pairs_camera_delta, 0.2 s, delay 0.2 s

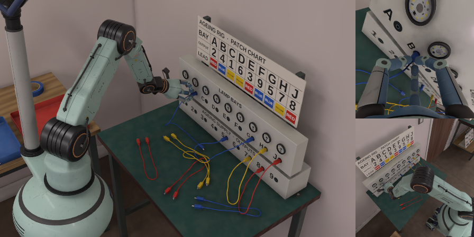R 52 -113 1978, 72 14 68, 69 5 -73, 12, tips 0 -16 145, 8 4 144, -14 8 146. Base. Camera 2090, 0 -78 -63

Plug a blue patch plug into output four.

position x=-33 y=+9 z=-47 rotation rx=+2.9 ry=+8.8 rz=+11.1 grip=+11 thumb thumb_x=+0 thumb_y=-3 thumb_z=+2 index index_x=+8 index_y=+6 index_z=+2 middle middle_x=-3 middle_y=+2 middle_z=+1
